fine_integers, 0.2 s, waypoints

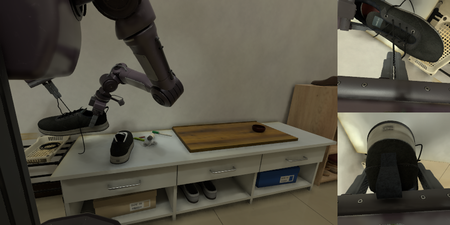R 489 -74 568, 24 42 -87, -97 0 -26, 81. L 476 59 695, 32 -34 -88, -26 86 -43, 2. Base. Camera -331 -235 808, 93 -25 -25, -25 -97 2
48884,-7394,56829,-19252,18157,1678,8125,47634,5949,69482,-4770,27709,-5846,212,0,0,0

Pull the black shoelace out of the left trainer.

48880,-7406,56942,-19201,18114,1726,7144,47381,6827,71613,-4769,27717,-5861,347,-10,-22,1
